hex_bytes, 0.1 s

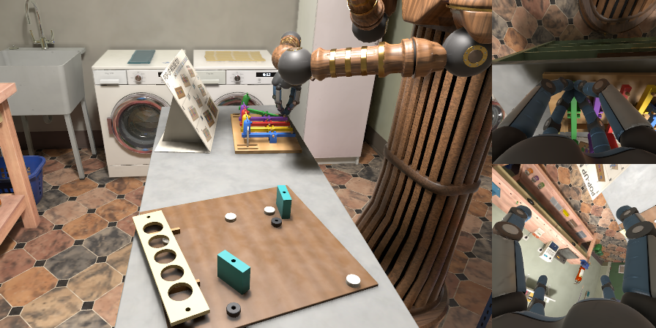R -200 -3 1272, -55 82 -17, 26 -3 -97, 195, tips 0 -110 179, 109 0 179, 0 109 179, -109 0 179. L 179 551 1556, -2 100 0, 76 1 -65, 4, tips 0 13 179, 14 0 180, 1 -10 178, -10 1 178. Base. Camera 611, 1 46 89, 100 -3 0

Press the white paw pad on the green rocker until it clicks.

7FE7FB8058008008000008008008008008008008008008008008008008017FB7A5800800800F488008008008008008008008008007F4801804800800800
